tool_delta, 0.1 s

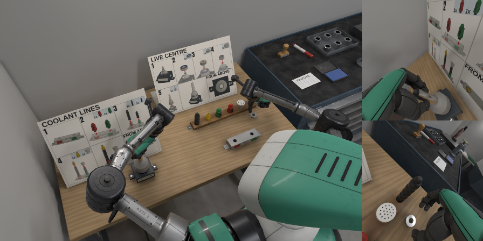R 343 1005 886, 0 100 -1, 82 0 57, 49, tips 15 15 125, 24 78 125, 6 79 125, -10 41 66, -21 39 60. L -172 917 580, -1 100 0, 91 1 41, 12, tips 15 -32 124, 23 -61 126, 6 -59 125, -10 -43 56, -22 -42 51. Base. Camera 1932, -1 78 63, 100 1 0

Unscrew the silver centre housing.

R501500500500500500499t500500500i500500500m500500500r500500500l501500500 L500500500500500500488t506479492i498513495m500508496r500500500l500500500 B500500500
